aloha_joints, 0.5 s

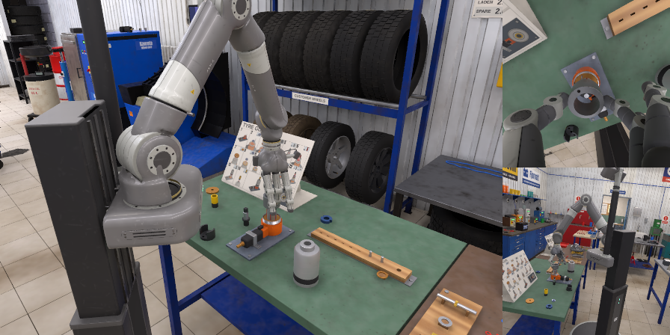R joints -35 32 10 121 -21 33 126, 389 313 156, 0 -1 -100, 18 -98 1, 53, tips 0 -40 176, 30 100 175, 0 37 178, -30 99 175. Torso joints 919. Base. Camera 229 -784 752, 8 91 -40, 100 -9 -2
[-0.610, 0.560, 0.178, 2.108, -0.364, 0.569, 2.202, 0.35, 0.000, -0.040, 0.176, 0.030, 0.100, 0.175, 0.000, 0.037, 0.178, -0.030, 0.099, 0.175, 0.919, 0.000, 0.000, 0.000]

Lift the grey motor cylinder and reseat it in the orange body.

[-0.618, 0.577, 0.167, 2.108, -0.363, 0.547, 2.216, 0.26, 0.000, -0.024, 0.172, 0.030, 0.099, 0.175, 0.000, 0.013, 0.172, -0.030, 0.099, 0.175, 0.919, 0.000, 0.000, 0.000]
